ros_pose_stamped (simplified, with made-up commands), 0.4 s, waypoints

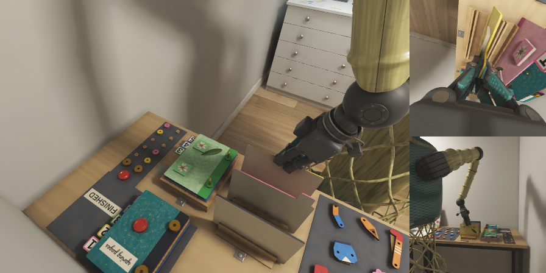R 509 14 953, 18 -29 -94, 83 56 -1, 2. Base. Camera 834 220 1375, -31 -62 -72, -91 42 3
pose: {position: {x: 0.5092, y: 0.0144, z: 0.9533}, orientation: {x: 0.463, y: 0.869, z: -0.084, w: 0.151}}
gripper: {position: 0.0018}
base: {forward: 0.0000, left: 0.0000, turn_left: 0.000}

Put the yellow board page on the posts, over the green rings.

pose: {position: {x: 0.5163, y: 0.0060, z: 1.0370}, orientation: {x: 0.464, y: 0.869, z: -0.083, w: 0.151}}
gripper: {position: 0.0004}
base: {forward: -0.0006, left: 0.0000, turn_left: -0.001}
